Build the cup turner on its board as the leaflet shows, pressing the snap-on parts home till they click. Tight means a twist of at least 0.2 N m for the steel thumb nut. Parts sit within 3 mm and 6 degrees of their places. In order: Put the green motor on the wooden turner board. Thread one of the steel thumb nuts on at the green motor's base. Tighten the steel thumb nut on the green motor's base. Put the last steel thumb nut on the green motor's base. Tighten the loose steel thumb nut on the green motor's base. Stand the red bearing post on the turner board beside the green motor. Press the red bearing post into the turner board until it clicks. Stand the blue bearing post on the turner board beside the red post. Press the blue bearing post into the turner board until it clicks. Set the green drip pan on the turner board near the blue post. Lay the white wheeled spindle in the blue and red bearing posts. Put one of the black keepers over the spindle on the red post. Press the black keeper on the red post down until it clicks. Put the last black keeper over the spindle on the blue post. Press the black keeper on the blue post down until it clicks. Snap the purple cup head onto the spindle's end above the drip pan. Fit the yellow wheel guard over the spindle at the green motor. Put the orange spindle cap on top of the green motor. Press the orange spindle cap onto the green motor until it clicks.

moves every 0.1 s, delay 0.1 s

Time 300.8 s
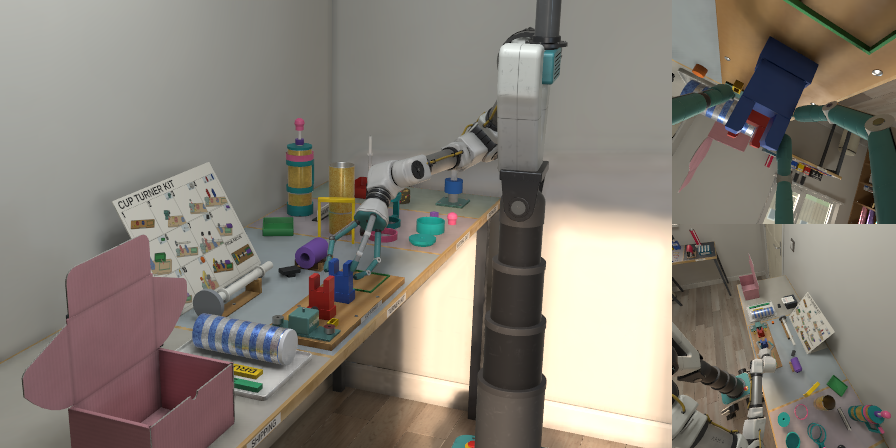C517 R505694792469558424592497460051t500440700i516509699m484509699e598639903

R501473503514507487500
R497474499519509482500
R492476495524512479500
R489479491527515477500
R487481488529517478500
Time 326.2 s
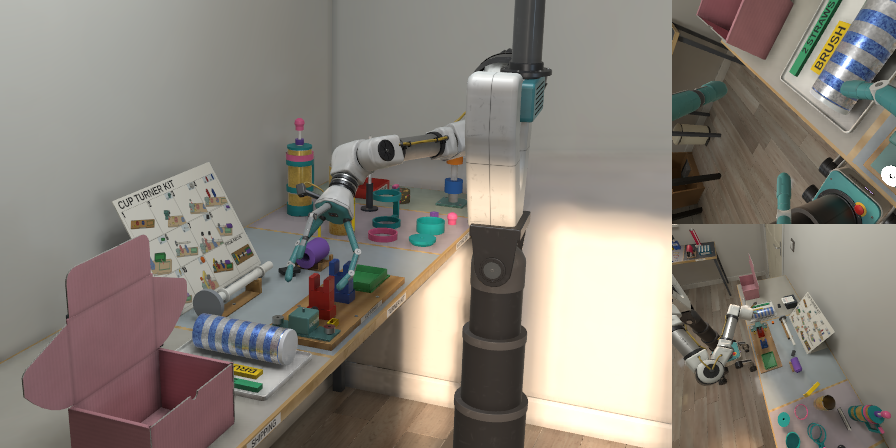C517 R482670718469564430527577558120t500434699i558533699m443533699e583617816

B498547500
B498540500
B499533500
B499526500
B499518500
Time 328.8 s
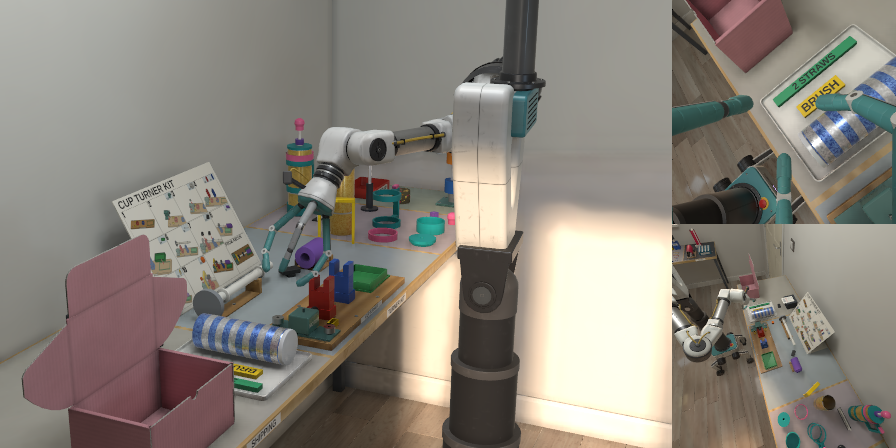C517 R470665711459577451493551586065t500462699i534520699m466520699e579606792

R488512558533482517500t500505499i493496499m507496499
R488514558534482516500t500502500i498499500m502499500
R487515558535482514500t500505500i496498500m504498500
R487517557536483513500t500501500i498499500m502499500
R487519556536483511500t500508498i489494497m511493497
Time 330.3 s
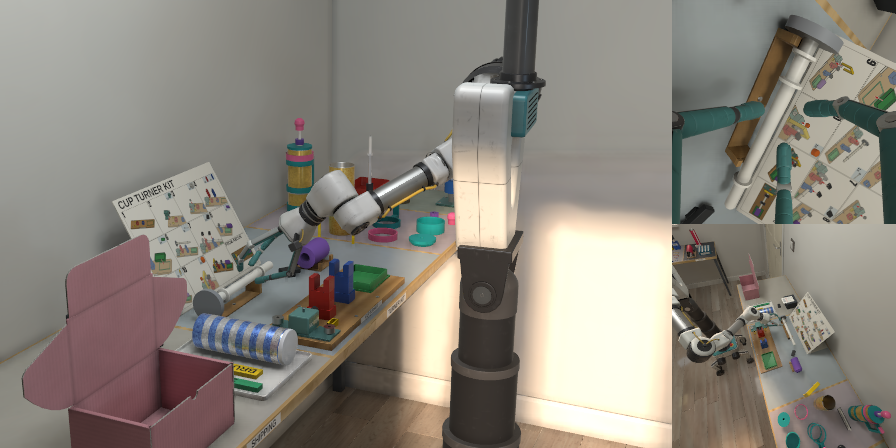C517 R446691781434570526438429533043t500472699i524514699m476514700e577615788

hold
hold
hold
hold
R498501500
R495504501
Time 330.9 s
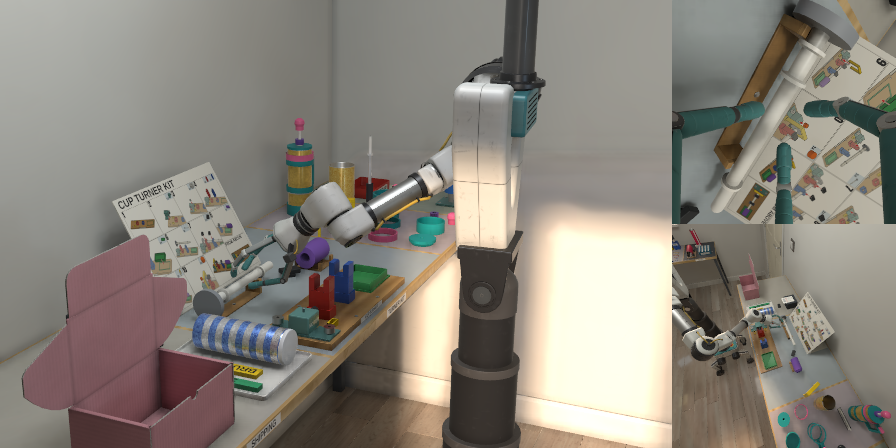C517 R443695784433568529438427527043t500472699i524514699m476514700e575619787

R489510504
R484515506
R481518507
R481517507
R485514506
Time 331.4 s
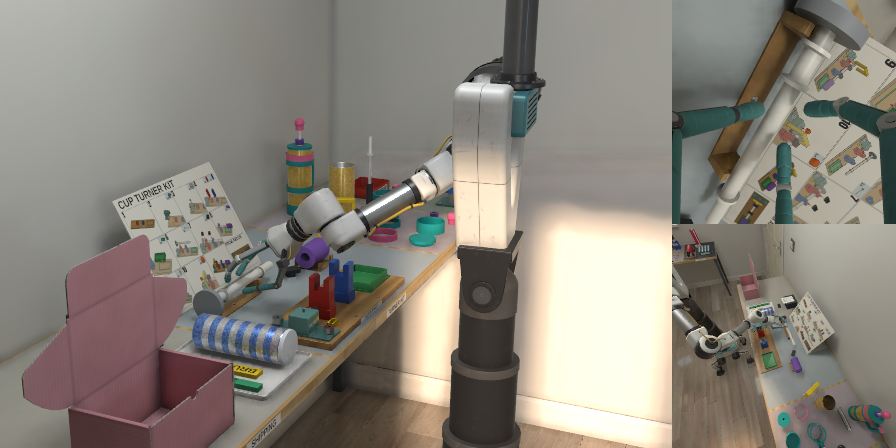C517 R438699786433568529438427527043t500472699i524514699m476514700e571623785

R489510504
hold
R498502500
hold
hold
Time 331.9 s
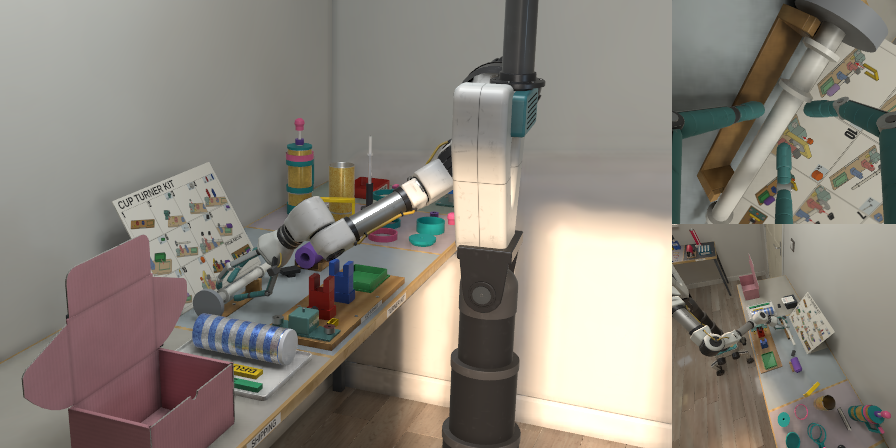C517 R434704788433568529438427527043t500472699i524514699m476514700e567626782

hold
Rt500505501i497498500m503498500
Rt500504502
Rt500504502
Rt500506501
Rt500508500
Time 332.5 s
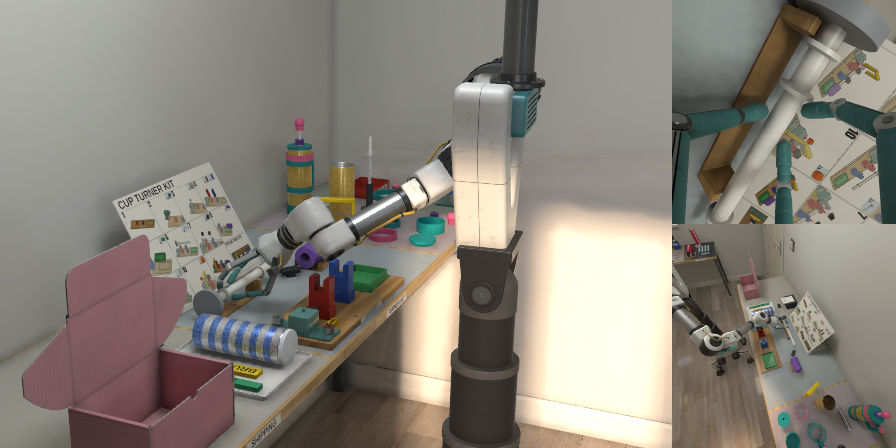C517 R434704788433568529438427527036t500476701i521513699m478512699e567626782

Rt500509499
Rt500510498
hold
Ri500499500m501499500
R500498499i500497500m501497500
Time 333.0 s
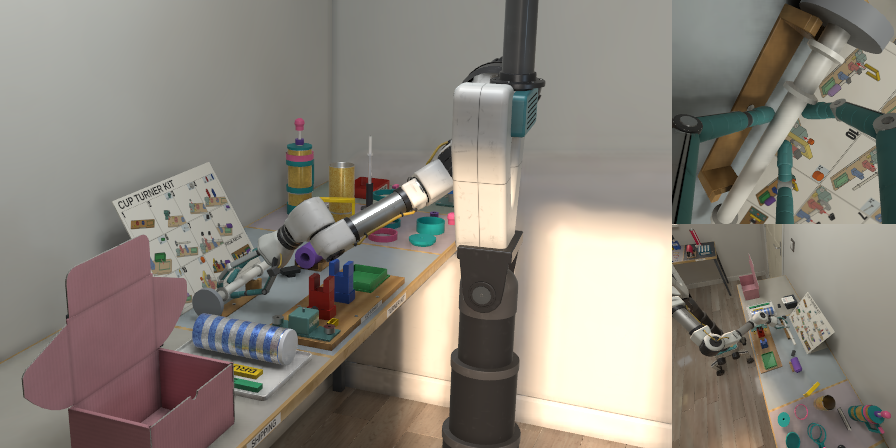C517 R434704788433568529438427527032t500484701i521514700m479514700e567626782

Ri499496500m501495500
Ri499494500m501494499
Ri499493500m501493499
Ri499493499m502492498
R500497499
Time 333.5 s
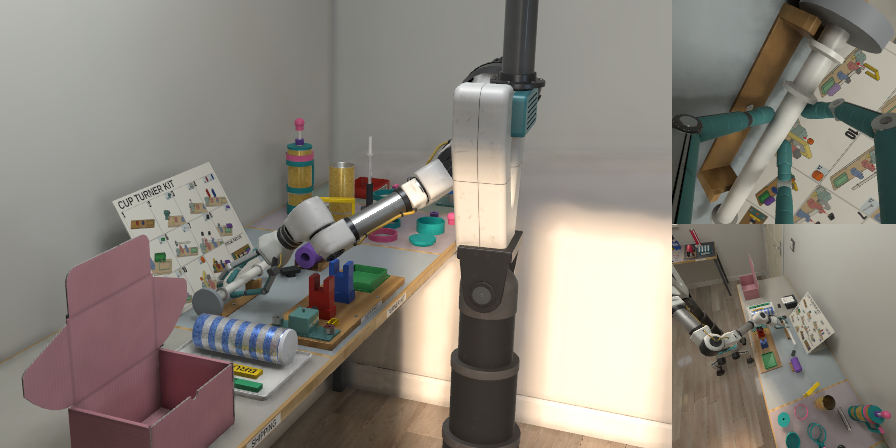C517 R434704788433568529438427527031t500483701i521512700m479512700e567626782

R500495499
R500489499
R501483498
R501479498e501487508
R501478498
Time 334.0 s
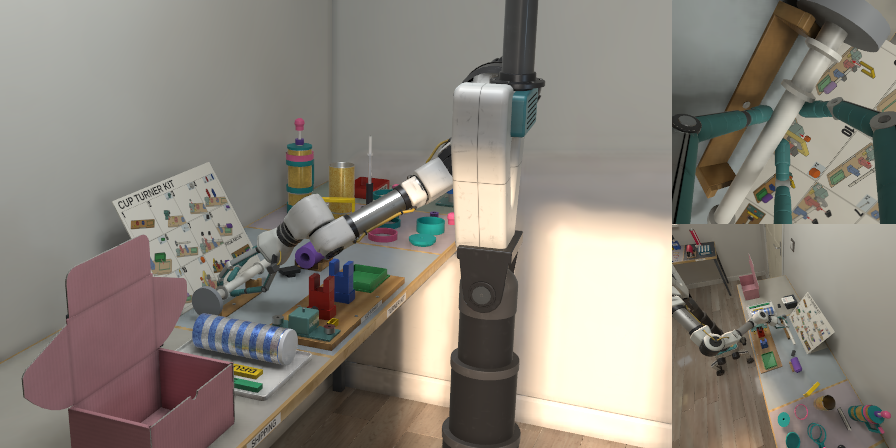C517 R434702788433568529438427527031t500481702i521510700m479510699e568625783

R501482499
R501489499
hold
hold
hold
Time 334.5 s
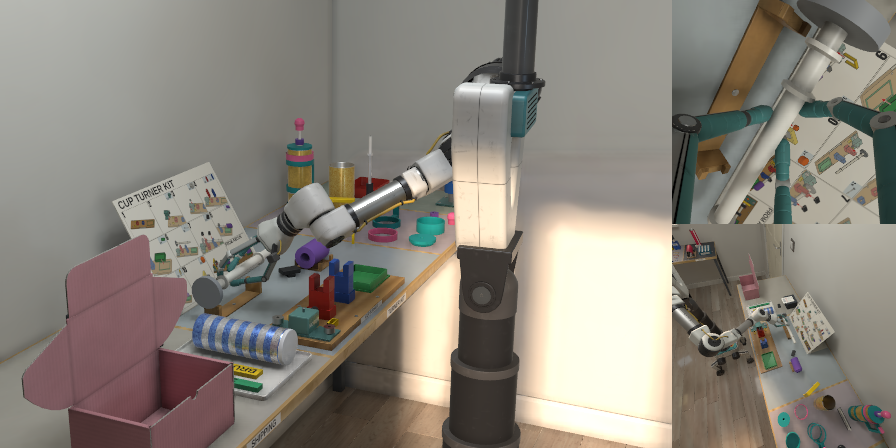C517 R434696788433568529438427527031t500481702i521510700m479510699e568621785

hold
hold
hold
R501497498
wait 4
R502495499
R504490498
R511481497500500501500
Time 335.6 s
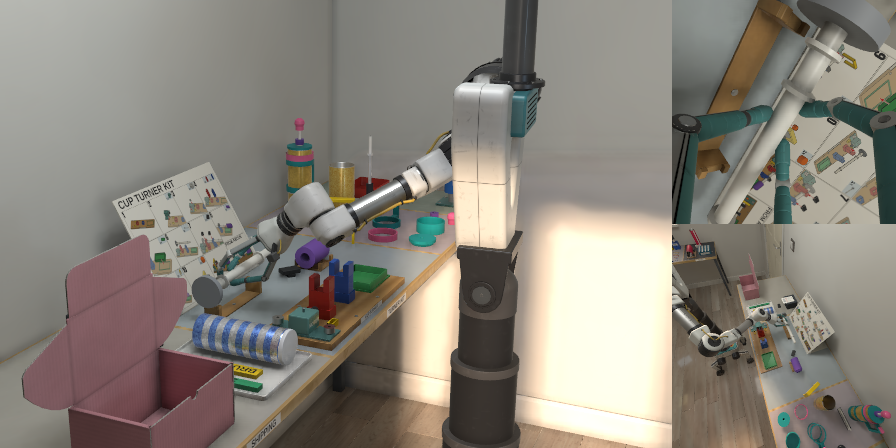C517 R434696788433568529438427527031t500481702i521510700m479510699e568621785

R519472495501500502500
R532464494501500502500
R542459492501500503500
R552460490501500503500
R558463488501500504500
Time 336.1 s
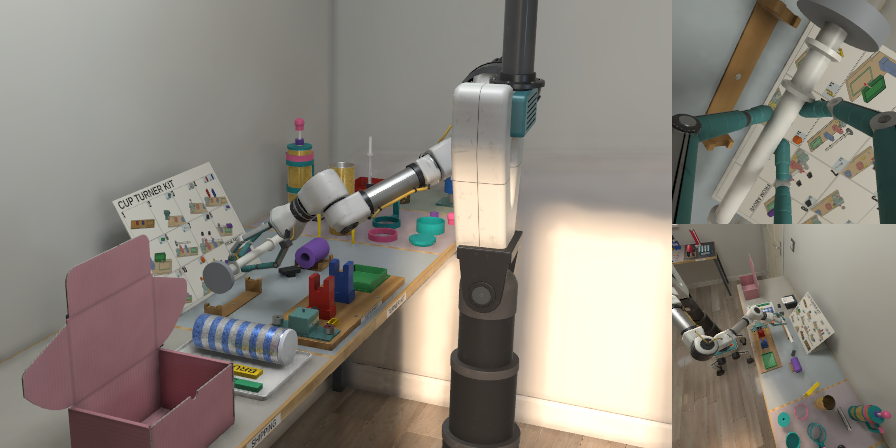C517 R442685787431566530439425527031t500481702i521510700m479510699e577614789

R562468487501500504500
R565473486501500504500
R567479486501499504500
R568486486501499503500
R566496486501499503500
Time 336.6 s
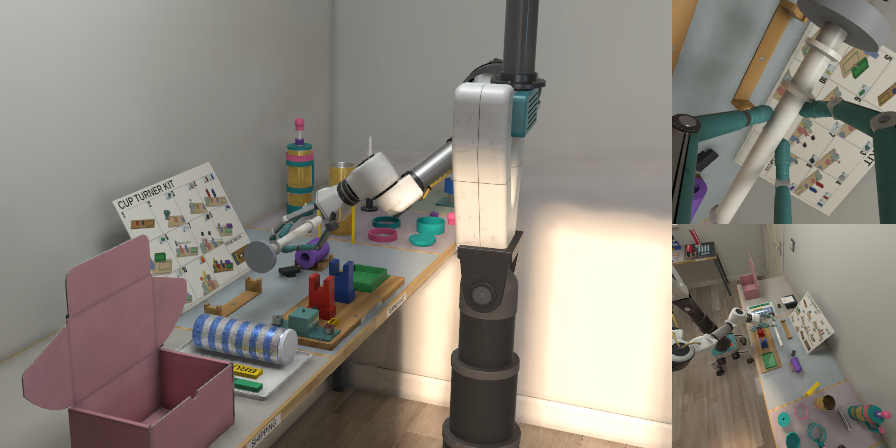C517 R467673783428562531444421526031t500481702i521510700m479510699e596593793

R561506487501499503500
R550516489501500503500
R538523492501500503500
R524523494
R513520496
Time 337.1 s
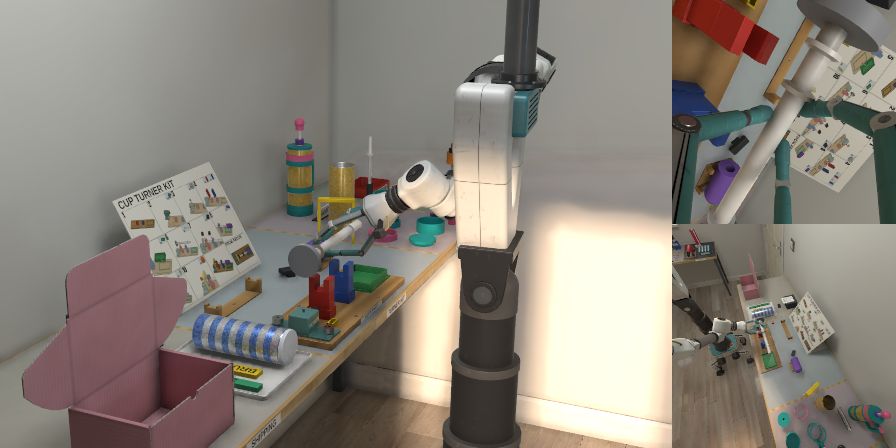C517 R490676779425558532447419524031t500481702i521510700m479510699e602576793

R506513497
hold
hold
hold
hold
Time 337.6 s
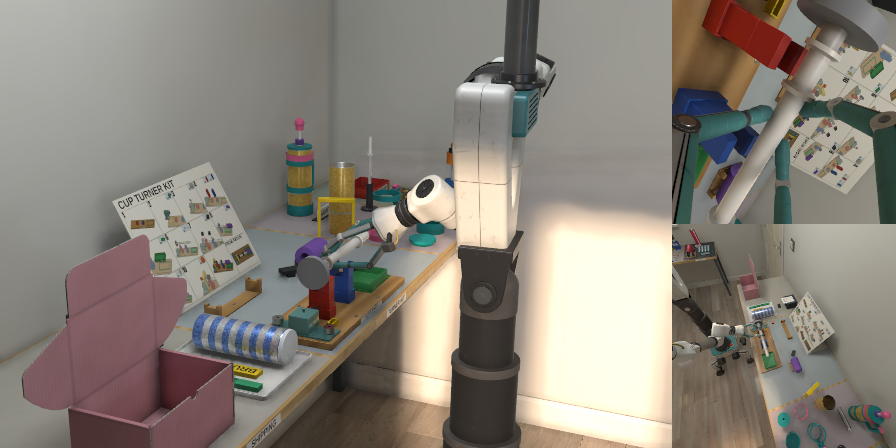C517 R494681778424557532448418524031t500481702i521510700m479510699e602579793

R500500499
R499502499
R499505499
R499508499500499500500
R500512498
R500515498
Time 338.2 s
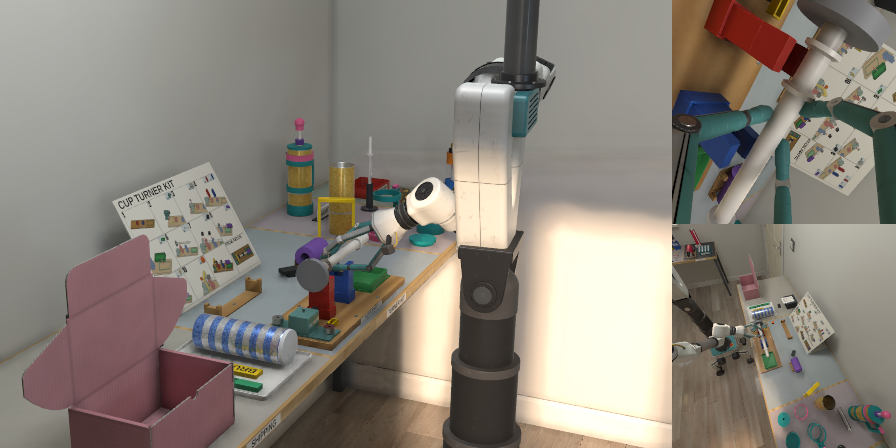C517 R493683779424557531448418524031t500481702i521510700m479510699e602581793

R500518498
R500518499
R501516499
R501511498
R501506498
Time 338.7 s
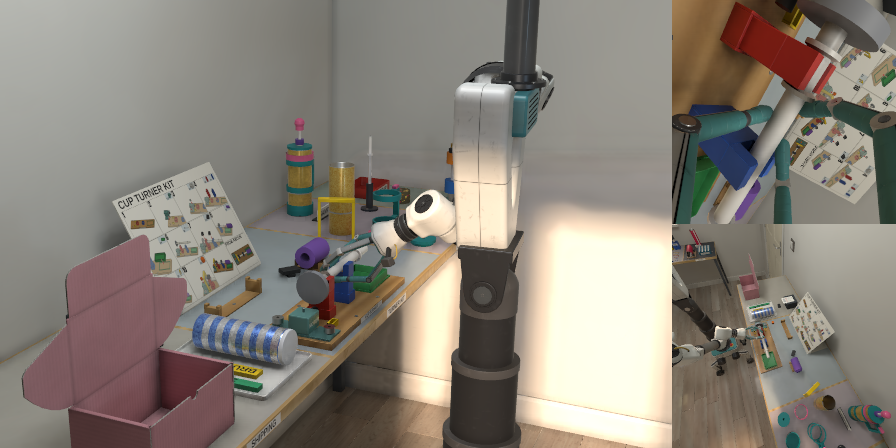C517 R493690778424558531448418524031t500481702i521510700m479510699e602587793

R500502498
hold
hold
Rt500506499i500502500m500502501
Rt500502499i500501500m500501500
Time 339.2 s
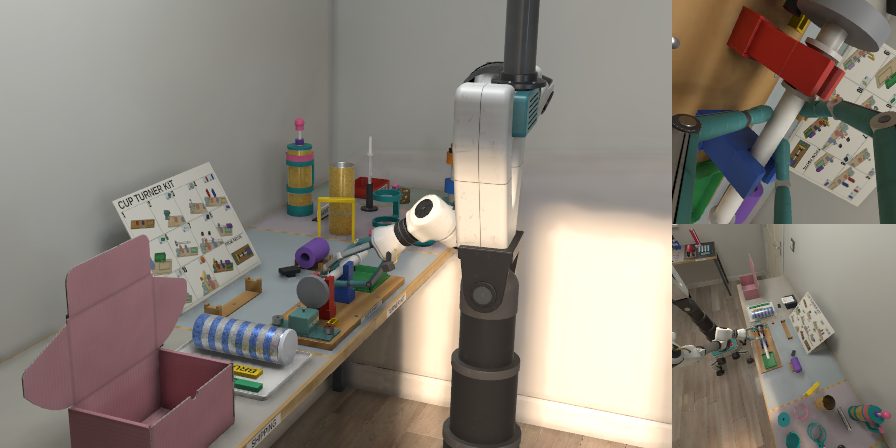C517 R493692778424558531447418524031t500481702i521510700m479510699e602589792

Rt500499500
Rt500498500i501499500m499499499
Rt500498500i502500500m498500500
Rt500497500i503500500m497500500
Rt500494499i505502500m495502500
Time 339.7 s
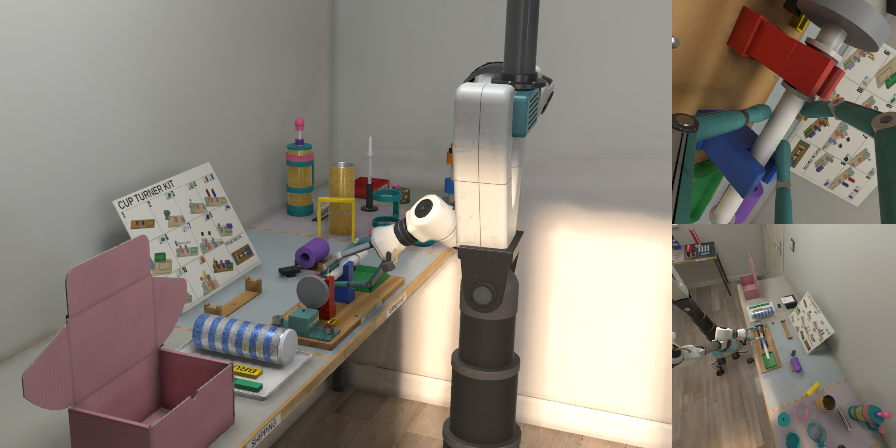C517 R493692778424558531447418524035t500479702i522512700m478512699e602589792

Rt500490499i506504500m493504500
Rt500494498m496504500
Ri504504500m499502500
Rt500501499i501501499m502500500
Ri500501500m503498500
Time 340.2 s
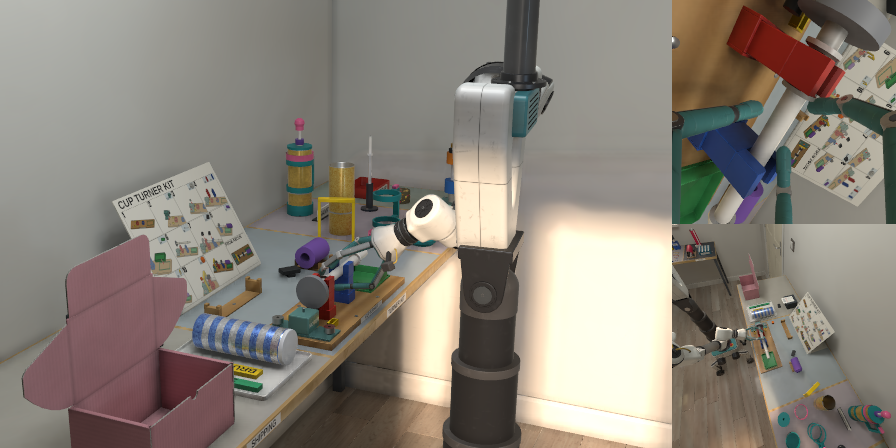C517 R493692778424558531447418524050t500471700i529516700m472516699e602589792

R501498498i499499500
R503497498i498499500m502499500
R506494496i497498500
R511489494499501500500i497498500
R514481489497502499500
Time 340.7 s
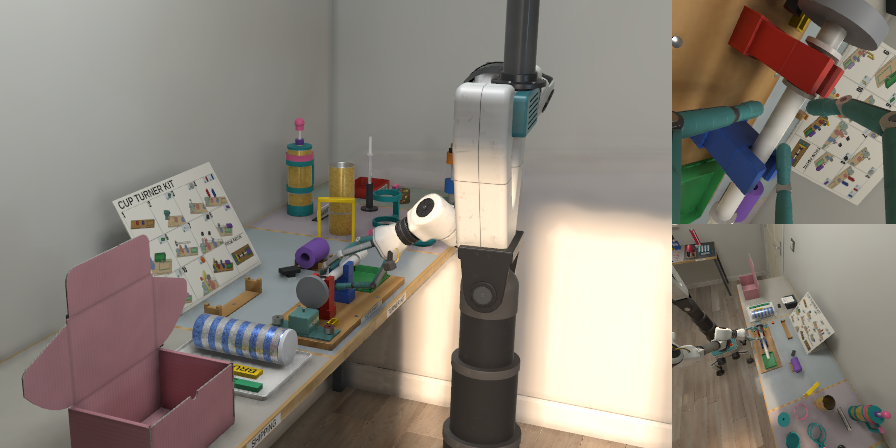C517 R494692778424558531447418524046t500471699i526515700m475514699e602588793

R513472483493505499500
R503465478488509498500
R488461472483513496500
R471462468478516495500
R457467465476519494500
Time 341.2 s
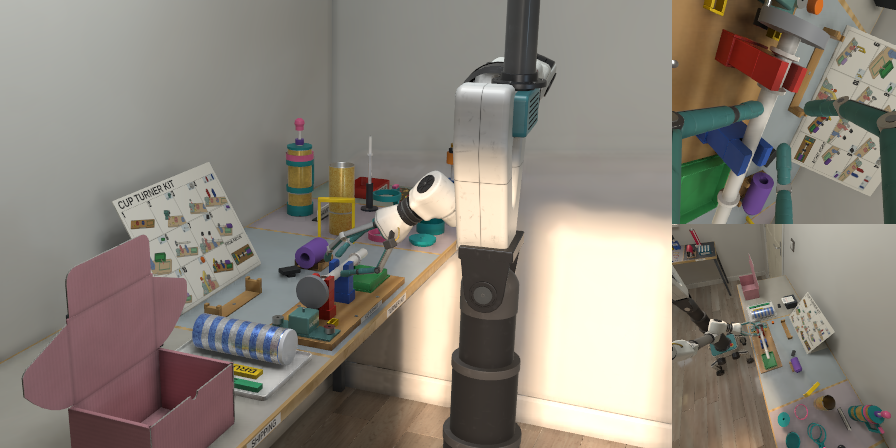C517 R496680771430564530449425541044t500471699i525514700m475514699e602579793

R446475463475521494500e475556500
R440482463475522493500e458574496
R436487463475522492500e439579491
R434491463476523491500e424576485
R433495464478524491500e414567479
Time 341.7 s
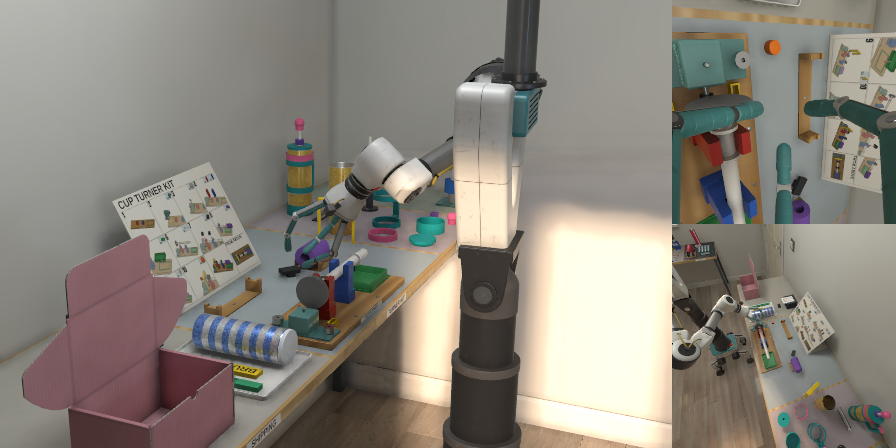C517 R474673757444580524461450577044t500471699i525514700m475514699e590602792

R433497465479525490500
R432499466480526490500
R432501467481527490500
R432504469483528490500
R432507470484528489500
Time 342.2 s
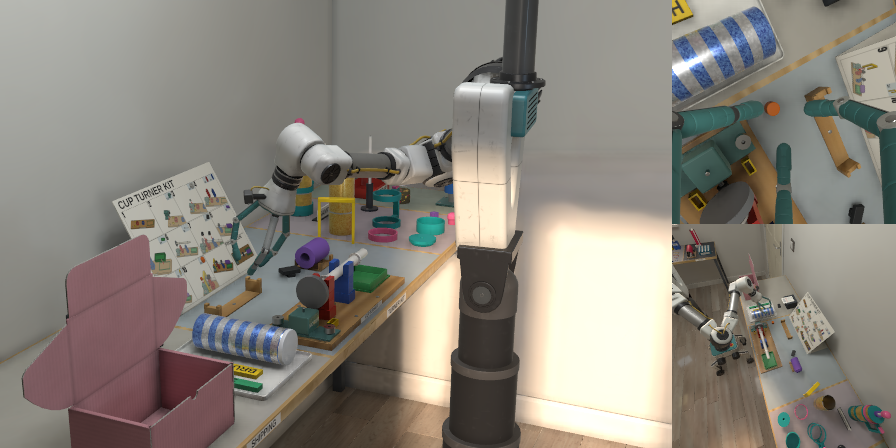C517 R448674744464592516489479597044t500471699i525514700m475514699e553625780

R432511471485529489500e419508450
R433516473487529488500
R435522476488529488500
R439529478489529488500
R446535482491528488500
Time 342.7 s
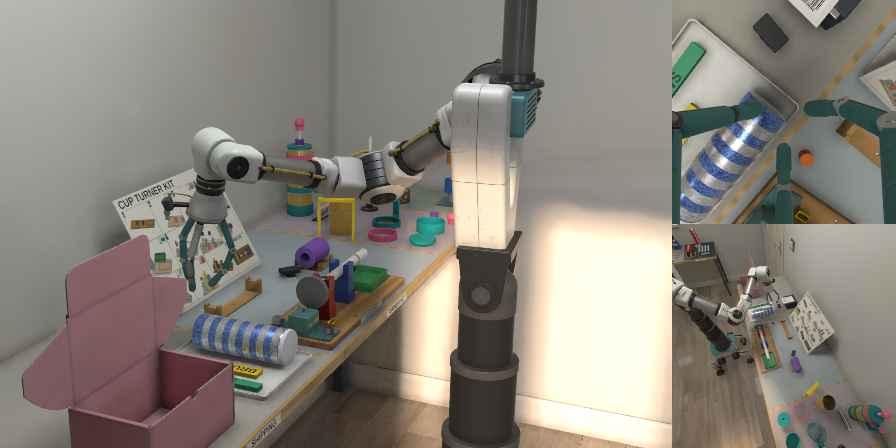C517 R421681732486599507527498596044t500471699i525514700m475514699e519629758

R456540488493525490500
R468540493496519492500
R480535498498513495500
R489526501
R496515502500504500500
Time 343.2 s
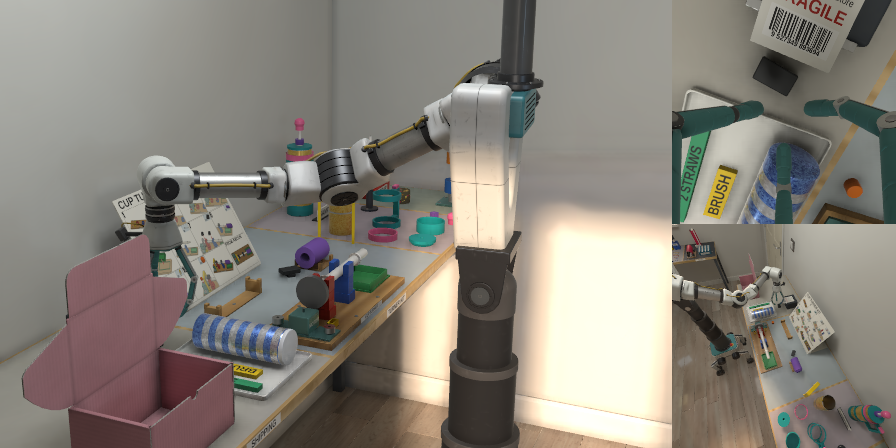C517 R407696727501600500554500584044t500471699i525514700m475514699e499624736

hold
hold
R501499499
hold
Rt500490500i493496500m506497500
Rt500487502m506497501
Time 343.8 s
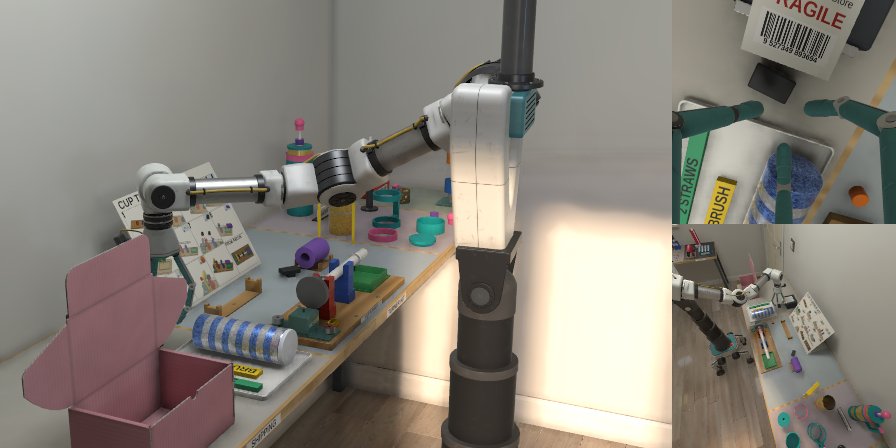C517 R406699728500600500556500583044t500471699i525514700m475514699e498623733

Rt500487502i493496500m506496501
Rt500486501i495497500m505497500
Rt500488500
Rt500490500i498499500
Rt500490499
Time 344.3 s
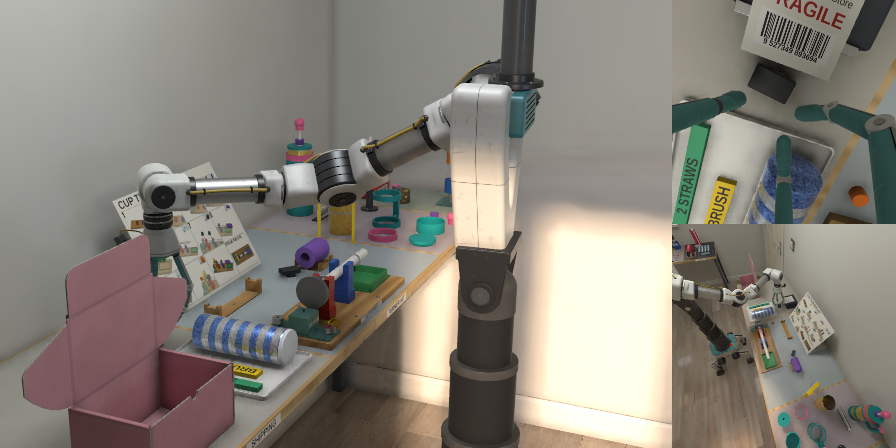C517 R406699728500600500556500583045t500450701i516509700m483509700e498623733

Rt500491499
Rt500493498
hold
hold
R500502500500499500500t500499500
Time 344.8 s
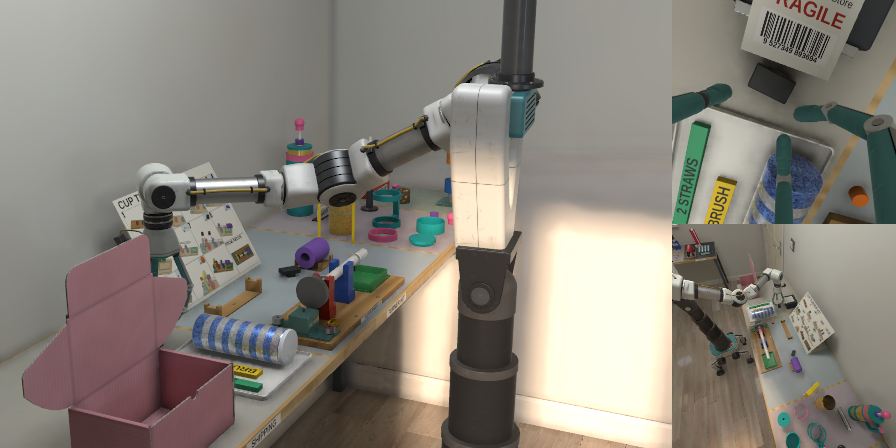C517 R406699728500600500556500583052t500438699i515509700m484509700e498623733

R498506500500498500500
R496515502501497500500
R493522503501496500500
R493526503
R493525503500498501500
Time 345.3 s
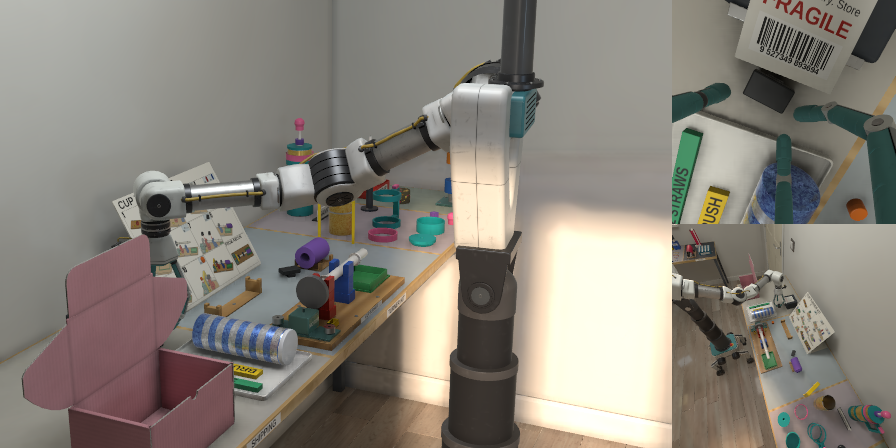C517 R404704729501600500553499585053t500437699i515509700m484509700e496622730

R495521502
R497515502
R499508501
hold
hold
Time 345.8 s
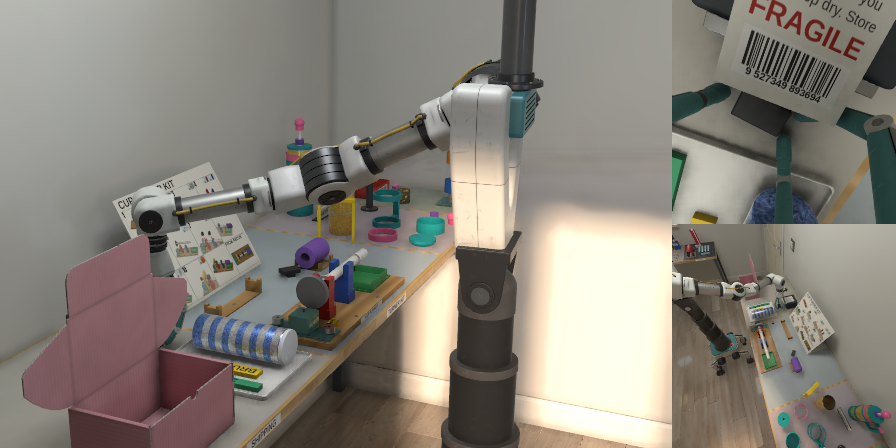C517 R402712730500600500552500586053t500437699i515509700m484509700e492620723

hold
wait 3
R503498499
hold
hold
hold
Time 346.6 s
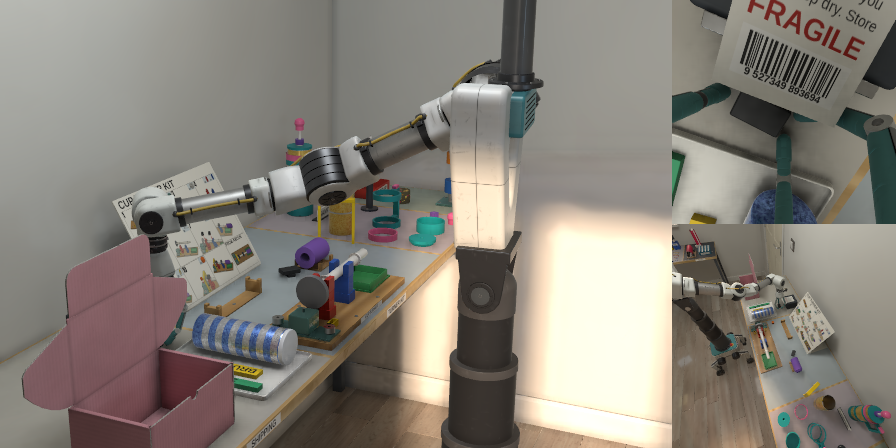C517 R402712730500600500552500586053t500437699i515509700m484509700e492620723

R502498498
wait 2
Rt500514500i496498500m505498500
hold
Rt500514500m504498500
Rt500512500i498498500m502498500
